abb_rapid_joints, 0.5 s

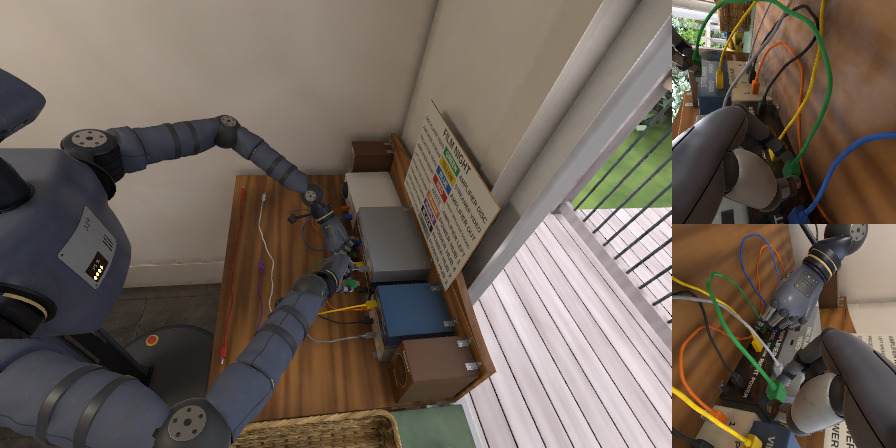R joints 92 26 -108 87 72 -21 -28, 651 9 139, 65 4 -76, -2 100 4, 7, tips 14 30 124, 15 61 126, 7 45 64, -10 43 57, -22 41 52. L joints 79 41 -104 74 128 -21 -103, 683 174 40, 64 -2 -77, 3 100 0, 7, tips 14 -31 125, 17 -60 127, 7 -45 62, -10 -43 56, -22 -42 51. Torso joints 676. Base. Camera 501 -439 870, 14 66 -74, 99 -12 9
T_ROB_R: MoveAbsJ [92.3,26.0,-107.9,87.2,72.4,-20.6,-28.5], vmax, fine, tool0;
T_ROB_R: g_MoveTo 7.5;
T_ROB_R: Set_thumb [13.6,30.4,124.4];
T_ROB_R: Set_index [15.4,60.8,125.8];
T_ROB_R: Set_middle [6.9,45.0,63.5];
T_ROB_R: Set_ring [-10.0,42.9,56.7];
T_ROB_R: Set_little [-21.6,41.2,51.5];
T_ROB_L: MoveAbsJ [78.6,40.9,-103.8,73.7,127.5,-21.0,-102.9], vmax, fine, tool0;
T_ROB_L: g_MoveTo 6.9;
T_ROB_L: Set_thumb [13.7,-30.5,124.6];
T_ROB_L: Set_index [16.5,-59.9,126.5];
T_ROB_L: Set_middle [6.7,-45.0,62.2];
T_ROB_L: Set_ring [-9.8,-42.6,55.8];
T_ROB_L: Set_little [-22.0,-41.7,51.1];
Set_torso [676.2];
Set_base [0.0,0.0,0.0];

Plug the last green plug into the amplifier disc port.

T_ROB_R: MoveAbsJ [92.3,26.0,-107.9,87.2,72.4,-20.7,-28.4], vmax, fine, tool0;
T_ROB_R: g_MoveTo 0.0;
T_ROB_R: Set_thumb [14.8,38.6,122.3];
T_ROB_R: Set_index [16.7,51.2,122.9];
T_ROB_R: Set_middle [6.8,45.1,63.7];
T_ROB_R: Set_ring [-10.0,42.9,56.5];
T_ROB_R: Set_little [-21.1,41.2,51.7];
T_ROB_L: MoveAbsJ [77.0,40.0,-100.5,70.4,128.9,-23.5,-105.6], vmax, fine, tool0;
T_ROB_L: g_MoveTo 0.0;
T_ROB_L: Set_thumb [16.2,-45.2,120.4];
T_ROB_L: Set_index [18.5,-43.7,121.1];
T_ROB_L: Set_middle [6.7,-45.0,62.1];
T_ROB_L: Set_ring [-9.8,-42.8,55.5];
T_ROB_L: Set_little [-21.7,-41.7,51.1];
